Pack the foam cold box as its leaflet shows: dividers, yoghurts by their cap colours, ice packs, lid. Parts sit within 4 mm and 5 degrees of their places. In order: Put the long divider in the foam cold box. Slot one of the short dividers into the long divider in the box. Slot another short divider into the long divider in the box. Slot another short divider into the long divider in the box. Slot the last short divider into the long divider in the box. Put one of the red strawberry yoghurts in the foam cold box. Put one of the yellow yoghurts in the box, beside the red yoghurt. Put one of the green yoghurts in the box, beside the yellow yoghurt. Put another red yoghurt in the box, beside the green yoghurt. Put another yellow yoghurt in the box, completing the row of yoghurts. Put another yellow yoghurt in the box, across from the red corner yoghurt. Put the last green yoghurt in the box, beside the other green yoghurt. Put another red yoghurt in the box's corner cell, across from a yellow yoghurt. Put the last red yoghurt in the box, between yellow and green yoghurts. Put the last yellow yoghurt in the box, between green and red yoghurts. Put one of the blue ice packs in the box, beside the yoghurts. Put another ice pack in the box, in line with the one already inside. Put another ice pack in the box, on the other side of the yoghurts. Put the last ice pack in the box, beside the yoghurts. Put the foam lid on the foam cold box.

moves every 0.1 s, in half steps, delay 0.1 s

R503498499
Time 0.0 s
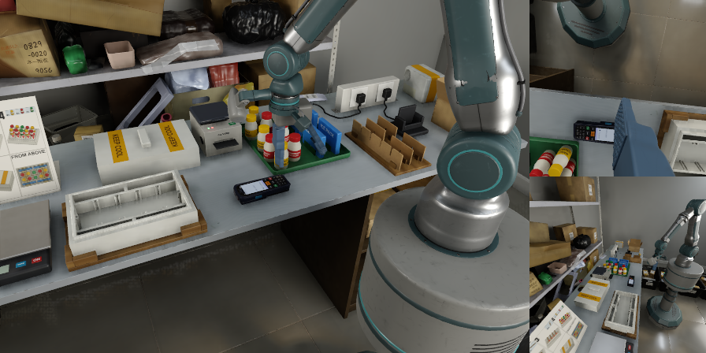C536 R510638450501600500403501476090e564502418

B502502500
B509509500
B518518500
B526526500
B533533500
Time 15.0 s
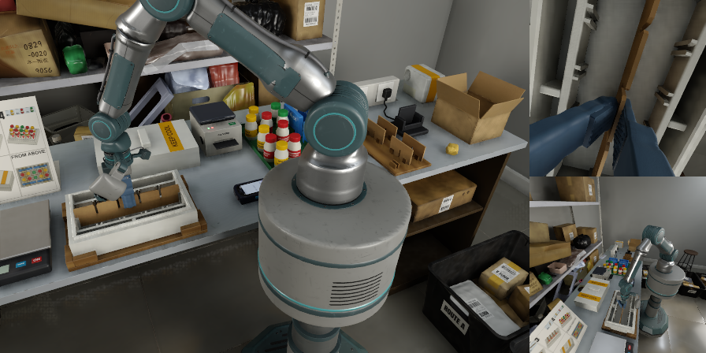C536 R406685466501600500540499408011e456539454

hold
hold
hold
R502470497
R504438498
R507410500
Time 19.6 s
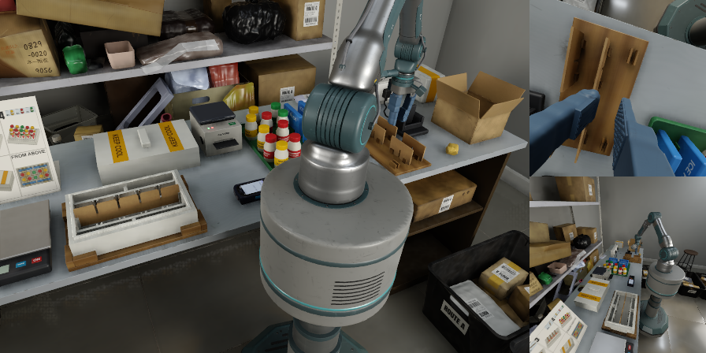C536 R613667554499600499408499460023e579532500

R530556513
R509534504
hold
hold
R498498499
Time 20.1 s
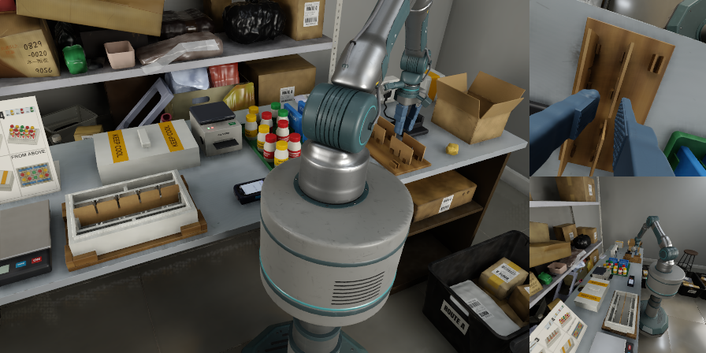C536 R617675556500600499408500460023e582539503

hold
hold
R497498498
hold
hold
hold
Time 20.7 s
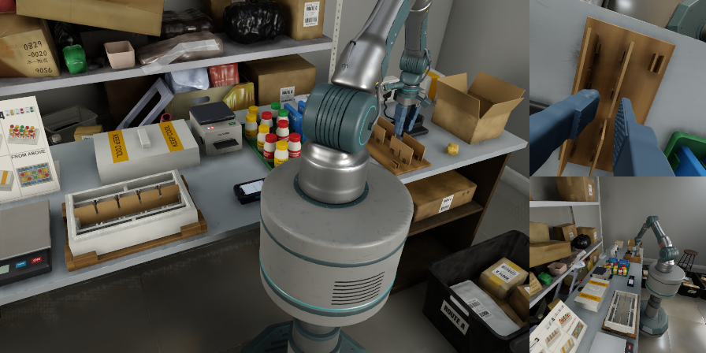C536 R617676556500600499408500460023e582539504

R498508499
R498520499
R498532499
R498536499
R497538498
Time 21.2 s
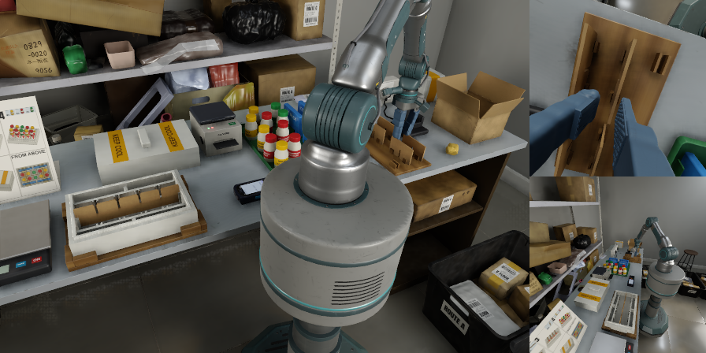C536 R617683556500600499408500460023e584543506

R499536497
R499530497
R499522497502500501477
R500510500
R504502501
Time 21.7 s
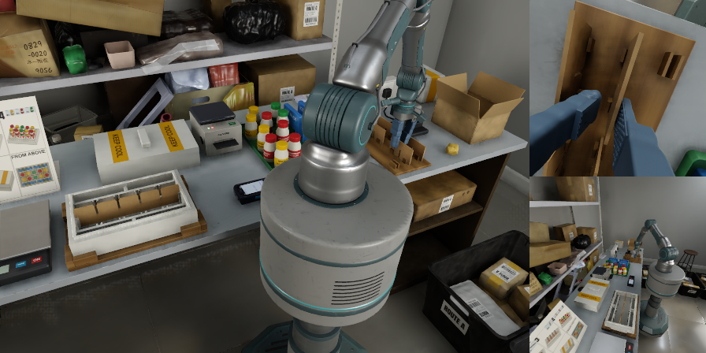C536 R617690556499600499408499460003e586549509

hold
hold
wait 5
R499494497
hold
hold
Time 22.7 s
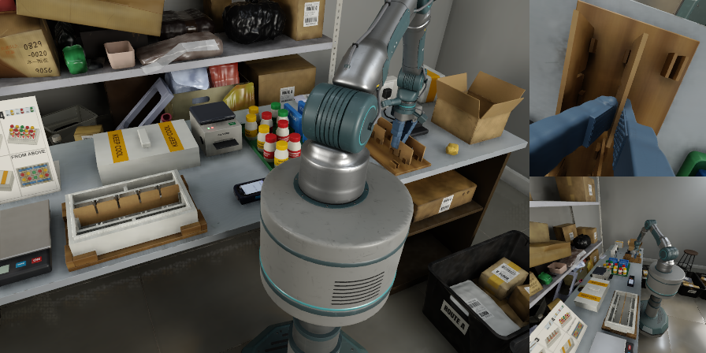C536 R618690557499600500408499460003e586549508

hold
R499476497
R498450496
R495420497
R487404494
